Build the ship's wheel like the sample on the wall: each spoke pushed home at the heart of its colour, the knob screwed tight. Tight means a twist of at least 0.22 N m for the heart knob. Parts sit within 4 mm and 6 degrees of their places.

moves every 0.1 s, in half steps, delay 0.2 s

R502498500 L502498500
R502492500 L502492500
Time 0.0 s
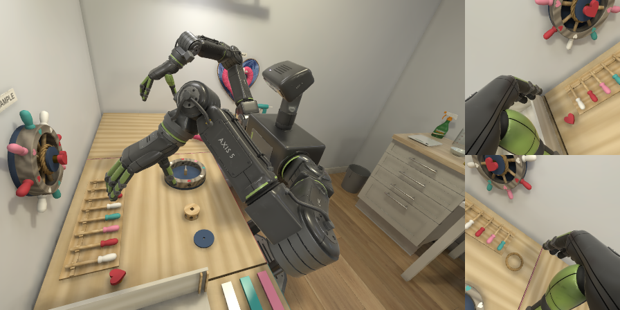C531 R443565449500600500407500464096t515488623i521606624m504606625r487607622l472604602e505530524 L467579343501600500594500535096t515512623i521394624m504394625r487393622l472396602e542566307

R502478500e500482500 L502478500e500482500
R504462500e500464500 L504462502e500464500
R504450500e500454500 L504450502e500454500
R502448500e500454498 L502448500e500454502
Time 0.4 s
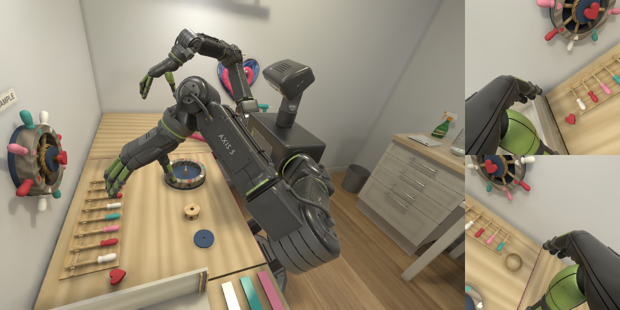C531 R443562449500600500407500464096t515488623i521606624m504606625r487607622l472604602e505529523 L467576342501600500594499535096t515512623i521394624m504394625r487393622l472396602e542564307

R502452500e500456498 L502452500e500456500
R504462500e500460502 L502462500e502462498
R504476502e500468504 L502476500e502472496
hold
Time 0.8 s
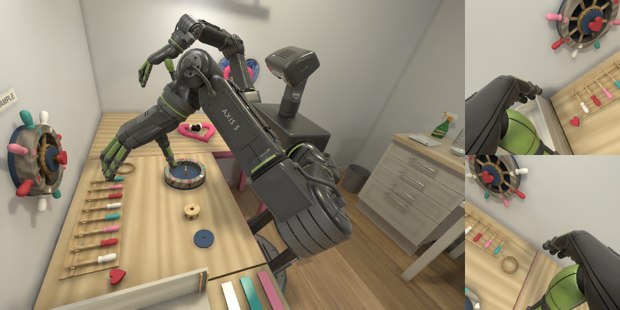C531 R443552449500600500407500464096t515488623i521606624m504606625r487607622l472604602e505519523 L467565343501600500594499535096t515512623i521394624m504394625r487393622l472396602e542554307

R502498500
hold
hold
hold
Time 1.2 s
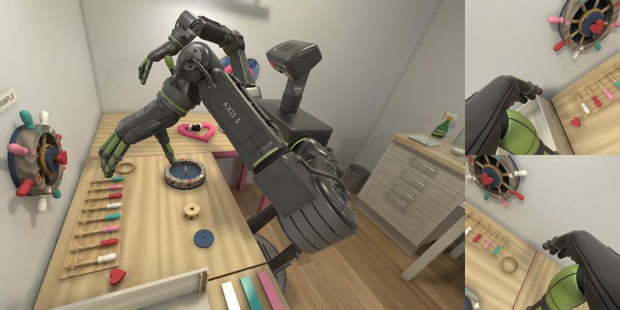C531 R443550449500600500407500464096t515488623i521606624m504606625r487607622l472604602e505514524 L467564343501600500594499535096t515512623i521394624m504394625r487393622l472396602e542550307

hold
R501498506500502500500
R498496516500504502500
R497496530500506502500
R496498542500510502500e518508520
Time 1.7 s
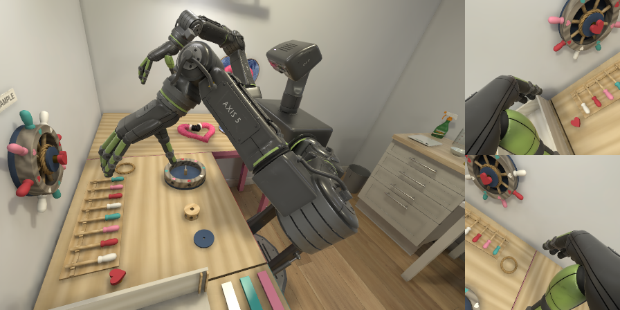C531 R443550450500600500406500465096t515488623i521606624m504606625r487607622l472604602e505515524 L467564343501600500594499535096t515512623i521394624m504394625r487393622l472396602e542550307

R493500552498512504500e524508525
R494500562498514504500e527514529
R495502570498516504500e529520533
R494508576498518502500e528524537
